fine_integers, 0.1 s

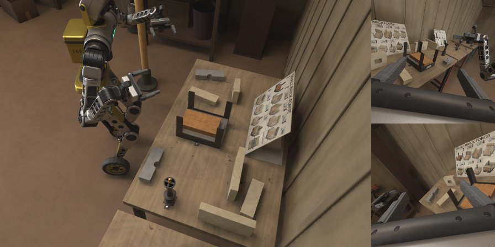R 316 -330 336, 85 52 -7, 48 -82 -31, 110. L 370 111 293, 27 -96 -7, -96 -27 2, 110. Base. Camera 413 -1268 1193, 5 63 -78, 100 -3 3
31591,-33021,33594,-19428,-2295,-16594,11000,36982,11117,29296,14723,-10943,13535,11000,0,0,0

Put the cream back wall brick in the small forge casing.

31673,-33039,33558,-19432,-2294,-16586,11000,37071,11097,29267,14731,-10940,13527,11000,1457,-45,-558
